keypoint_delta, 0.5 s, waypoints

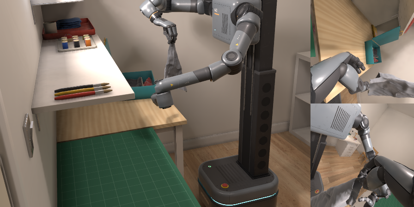R 66 399 1844, 17 98 -12, 74 -21 -64, 0, tips 15 44 121, 24 54 124, 6 55 124, -13 50 121. L 6 632 1714, 42 -7 91, 72 -58 -37, 36, tips 17 -20 123, 26 -73 125, 6 -73 125, -15 -73 121. Base. Camera 1581, -2 38 93, 100 6 0

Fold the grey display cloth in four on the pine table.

R500500500t505517492i499488494m500494497r500500500 L514518519479467502492469501t500499500i500501500m500501500r500501500 B500500500
